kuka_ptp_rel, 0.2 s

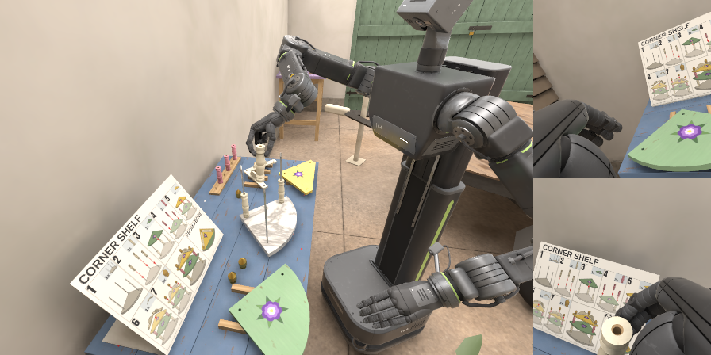R joints 113 25 -107 108 60 -70 134, 563 1 387, 27 46 -85, 86 -50 0, 19, tips 12 22 104, 20 54 105, 5 54 105, -9 35 50, -18 34 45. L joints -32 43 28 118 72 -38 -2, 421 382 177, 35 -35 -87, -93 -7 -35, 81, tips 13 10 103, 18 -89 104, 3 -90 105, -11 -90 102, -24 -88 86. Torso joints 735. Base. Camera 728 619 729, -23 -80 -55, -95 30 -4

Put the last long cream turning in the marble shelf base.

R: PTP_REL {A1 -0.19, A2 -0.01, A3 0.01, A4 -0.20, A5 0.65, A6 0.02, A7 -0.43}
R: GRIP(4.3)
